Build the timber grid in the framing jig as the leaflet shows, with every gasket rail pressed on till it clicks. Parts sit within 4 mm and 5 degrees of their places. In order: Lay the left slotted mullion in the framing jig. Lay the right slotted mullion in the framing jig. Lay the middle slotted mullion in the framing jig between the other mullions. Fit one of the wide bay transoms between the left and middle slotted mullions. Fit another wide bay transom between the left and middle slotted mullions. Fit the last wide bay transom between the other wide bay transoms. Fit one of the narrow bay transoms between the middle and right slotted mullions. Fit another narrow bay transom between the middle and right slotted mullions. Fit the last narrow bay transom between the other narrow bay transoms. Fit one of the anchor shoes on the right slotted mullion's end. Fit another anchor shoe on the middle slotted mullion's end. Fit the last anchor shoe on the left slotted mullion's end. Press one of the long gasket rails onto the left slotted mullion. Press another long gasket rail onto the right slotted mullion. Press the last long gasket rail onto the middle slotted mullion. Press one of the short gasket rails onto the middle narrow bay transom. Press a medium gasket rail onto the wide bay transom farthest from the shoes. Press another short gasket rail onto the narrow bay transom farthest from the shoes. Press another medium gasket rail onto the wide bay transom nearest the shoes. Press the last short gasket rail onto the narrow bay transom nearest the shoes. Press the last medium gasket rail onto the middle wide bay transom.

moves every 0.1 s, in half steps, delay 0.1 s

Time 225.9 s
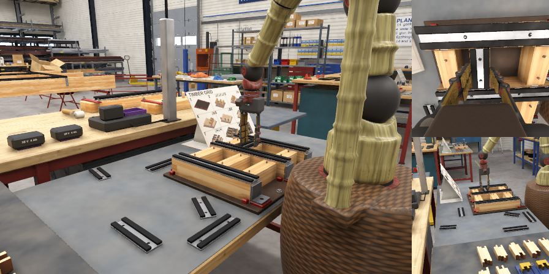C516 R544586538500600500575500434045e573441472

hold
hold
R502498500500500500513
R502498498
hold
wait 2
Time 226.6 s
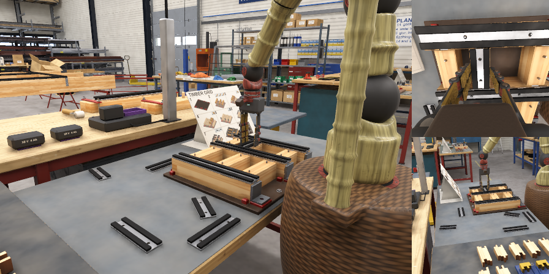C516 R544586538500600500575500434045e574441472

hold
R502496498500500500508
R500484498
R493466497
R469456495
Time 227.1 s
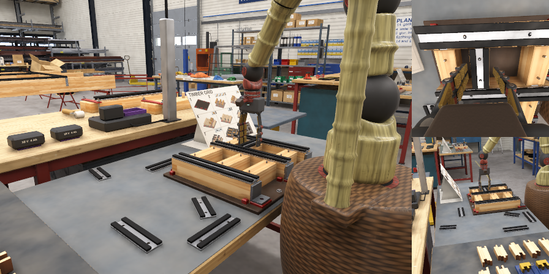C516 R544585538500600500575500434063e574441471

R434460491
R403472488
R391484488
R388492486
R390494486
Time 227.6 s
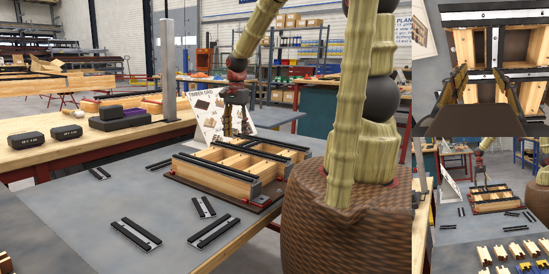C516 R525577536500600500575500433063e567439468

R390494486
R390496486
R388498486
R388498486
R390500486
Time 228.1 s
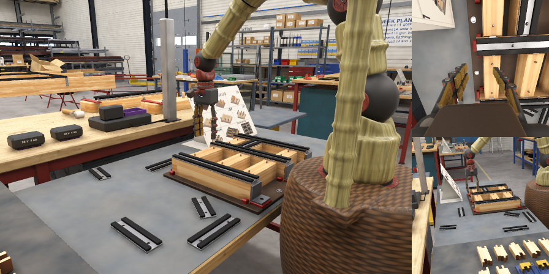C516 R496577533501600500575499433063e552445470

R391502488
R392514487
R394524487501500504500
R413544488
R434560493
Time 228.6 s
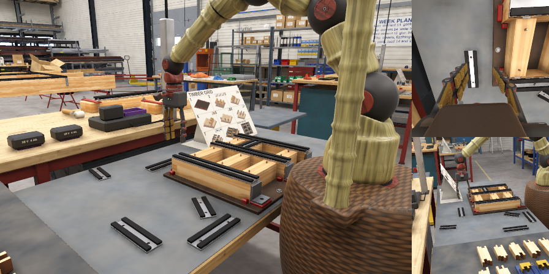C516 R466580529501600500575499434063e535455472

R465564496
R488550498
R502526500
R506508499
hold
